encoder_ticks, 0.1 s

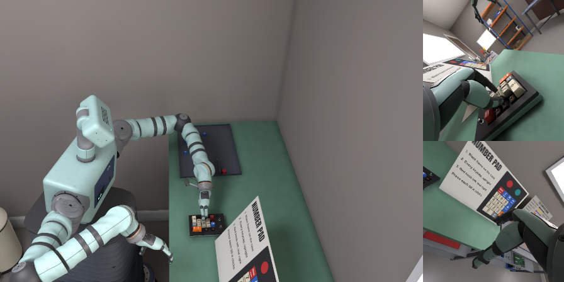R joints 78 104 -43 136 -120 89 -146, 420 -282 224, 0 0 -100, 100 0 0, 81, tips 13 -10 103, 18 89 104, 3 90 105. L joints 72 61 -71 106 -79 26 140, 507 52 41, 11 -36 -92, -27 88 -38, 5, tips 13 -27 105, 13 -52 106, 5 -37 57. Torso joints 201. Camera 722 -985 1331, -14 76 -63, 98 21 3
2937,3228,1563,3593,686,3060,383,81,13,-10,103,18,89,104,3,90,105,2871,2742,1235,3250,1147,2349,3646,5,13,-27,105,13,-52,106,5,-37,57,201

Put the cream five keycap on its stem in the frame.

2937,3227,1563,3593,686,3060,382,81,13,-10,103,18,89,104,3,90,105,2871,2742,1234,3250,1147,2349,3646,0,13,-31,104,14,-47,104,5,-37,58,201
